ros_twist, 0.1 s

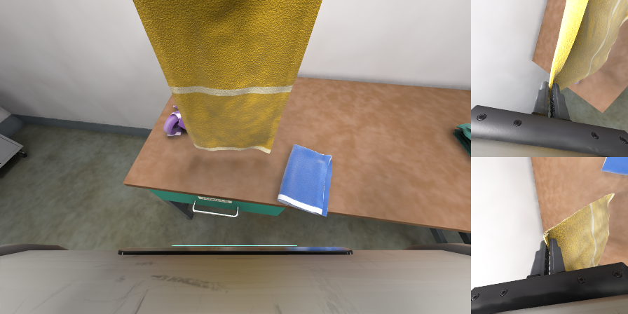R 435 -112 1325, 67 0 -74, -74 0 -67, 4. L 434 136 1324, 66 0 -75, -75 0 -66, 6. Base. Head 0 58. Camera 109 0 1339, 53 0 -85, 0 -100 0

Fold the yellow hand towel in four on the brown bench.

right_twist: {linear: {x: 0.000, y: 0.000, z: 0.000}, angular: {x: 0.00, y: 0.00, z: 0.00}}
right_gripper: {position: 0.000}
left_twist: {linear: {x: 0.000, y: 0.000, z: 0.000}, angular: {x: 0.00, y: 0.00, z: 0.00}}
left_gripper: {position: 0.007}
cmd_vel: {linear: {x: 0.000, y: 0.000}, angular: {z: 0.00}}
head: {pan: 0.00, tilt: 0.00}
